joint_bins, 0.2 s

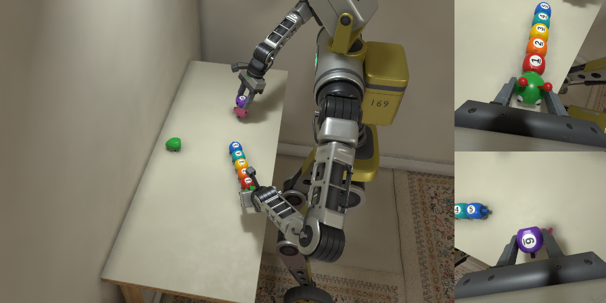R joints 41 71 -76 128 -134 54 28, 343 -226 833, 30 22 -93, 59 -81 0, 47. L joints 2 67 -61 121 -134 20 -16, 252 155 764, 27 -61 -74, -92 -40 0, 55. Torso joints 448. Base. Camera 180 1029 1898, 12 -68 -73, -98 -18 0

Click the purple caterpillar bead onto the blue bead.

144 112 125 114 167 131 50 78 128 128 128 128 128 128 128 97 128 128 128 128
